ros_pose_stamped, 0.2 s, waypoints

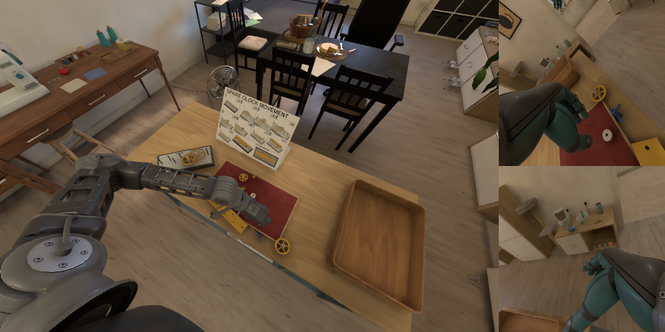R 254 -553 292, 78 25 -57, 9 -95 -29, 96, tips 15 -12 123, 21 106 124, 4 106 125, -13 107 122. L 370 112 122, 22 0 -97, -10 100 -2, 28, tips 15 -25 124, 24 -68 126, 6 -68 125, -10 -40 66. Base. Head 36 59. Camera 215 40 787, 42 31 -85, 59 -81 0
right_pose: {position: {x: 0.2545, y: -0.5529, z: 0.2925}, orientation: {x: -0.887, y: 0.022, z: -0.437, w: 0.151}}
right_gripper: {position: 0.0960}
right_thumb: {thumb_x: 0.0149, thumb_y: -0.0120, thumb_z: 0.1231}
right_index: {index_x: 0.0211, index_y: 0.1056, index_z: 0.1242}
right_middle: {middle_x: 0.0039, middle_y: 0.1063, middle_z: 0.1253}
right_ring: {ring_x: -0.0126, ring_y: 0.1067, ring_z: 0.1216}
left_pose: {position: {x: 0.3700, y: 0.1123, z: 0.1222}, orientation: {x: -0.049, y: 0.992, z: -0.007, w: 0.112}}
left_gripper: {position: 0.0277}
left_thumb: {thumb_x: 0.0146, thumb_y: -0.0254, thumb_z: 0.1240}
left_index: {index_x: 0.0242, index_y: -0.0679, index_z: 0.1255}
left_middle: {middle_x: 0.0064, middle_y: -0.0683, middle_z: 0.1250}
left_ring: {ring_x: -0.0099, ring_y: -0.0404, ring_z: 0.0659}
base: {forward: 0.0000, left: 0.0000, turn_left: 0.000}
head: {pan: 0.629, tilt: 1.024}

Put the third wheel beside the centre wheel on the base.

right_pose: {position: {x: 0.2545, y: -0.5531, z: 0.2926}, orientation: {x: -0.887, y: 0.022, z: -0.437, w: 0.151}}
left_pose: {position: {x: 0.3636, y: 0.0550, z: 0.1223}, orientation: {x: 0.013, y: 0.992, z: -0.010, w: 0.125}}
left_gripper: {position: 0.0280}
left_thumb: {thumb_x: 0.0151, thumb_y: -0.0259, thumb_z: 0.1237}
left_middle: {middle_x: 0.0063, middle_y: -0.0676, middle_z: 0.1247}
left_ring: {ring_x: -0.0099, ring_y: -0.0404, ring_z: 0.0660}
head: {pan: 0.628, tilt: 1.024}
